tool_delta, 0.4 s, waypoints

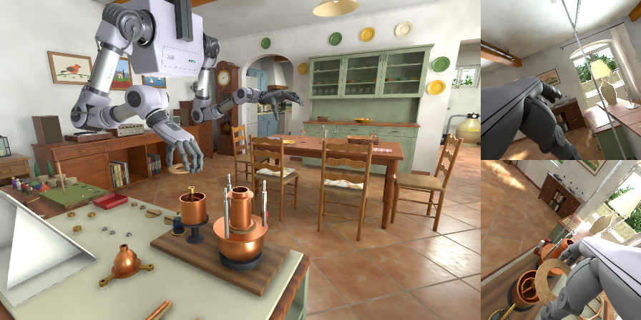R -170 185 666, 1 100 1, 95 -1 -32, 81, tips 15 -2 125, 25 94 125, 5 95 125, -15 90 121, -37 90 108. L 208 41 1067, 43 71 -57, -71 65 28, 96, tips 15 12 123, 26 -105 124, 5 -106 125, -16 -106 122, -40 -102 103. Base. Camera 467, 0 25 97, 100 1 0

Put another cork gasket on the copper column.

R479662496500499534485t501510501i499494501m500497500r500500500l500500500 L500500500500500500500 B500500500
